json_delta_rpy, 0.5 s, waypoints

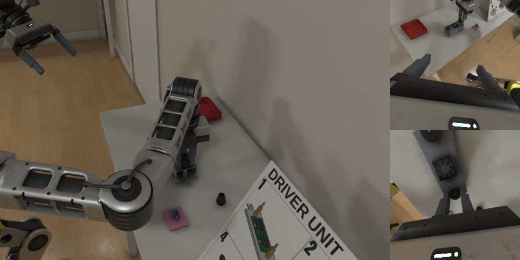R 489 -330 863, 0 0 -100, 87 -49 0, 25. L 371 65 1049, 27 -73 -63, -95 -31 -5, 110. Camera 35 -808 1450, 57 56 -59, 71 -70 2

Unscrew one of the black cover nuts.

{"right": {"position": {"x": -0.2, "y": 0.7, "z": 1.8}, "rotation": {"roll": 0.0, "pitch": 0.0, "yaw": 64.1}, "grip": 0.00}, "left": {"position": {"x": -0.3, "y": 0.2, "z": -0.2}}}
